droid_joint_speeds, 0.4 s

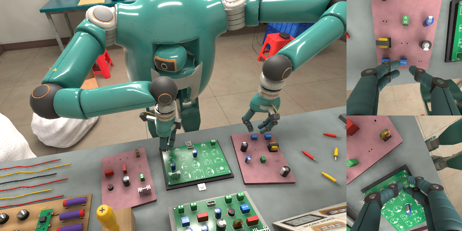R joints 77 45 -63 118 -101 96 113, 364 -84 60, -7 0 -100, -89 45 6, 0, tips 0 -9 145, 12 12 147, -12 5 146. L joints 95 78 -91 129 -94 70 -29, 366 234 70, 0 0 -100, -19 -98 0, 19, tips 0 19 146, 12 -17 147, -12 -17 146. Torso joints 456. Base. Camera 808 -127 594, -73 11 -67, 19 98 -4

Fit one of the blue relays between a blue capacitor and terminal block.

[-0.03, -0.02, -0.04, -0.02, -0.05, -0.03, 0.00, 1.00, 0.000, 0.000, 0.000, 0.000, 0.000, 0.000, 0.000, 0.000, 0.000, -0.04, -0.01, -0.02, -0.01, -0.05, -0.03, 0.00, 0.85, 0.000, 0.000, 0.000, 0.000, 0.000, 0.000, 0.000, 0.000, 0.000, 0.000, 0.000, 0.000, 0.000]
